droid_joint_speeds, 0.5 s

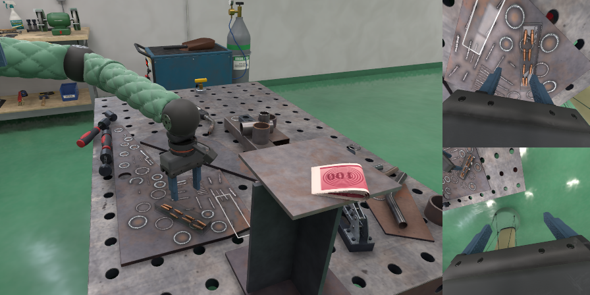R joints 91 64 -59 126 110 -115 67, 555 -323 496, 0 0 -100, 0 -100 0, 110. L joints 76 24 -88 90 77 -86 -1, 804 -16 83, 0 0 -100, -93 -37 0, 60. Torso joints 659. Camera 675 -659 564, 29 83 -48, 94 -33 0

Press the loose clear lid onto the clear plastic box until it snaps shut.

[0.00, 0.00, 0.00, 0.01, 0.01, 0.00, 0.01, 0.00, 0.04, -0.31, -0.01, -0.63, 0.06, 0.06, -0.88, 0.45, -0.001]
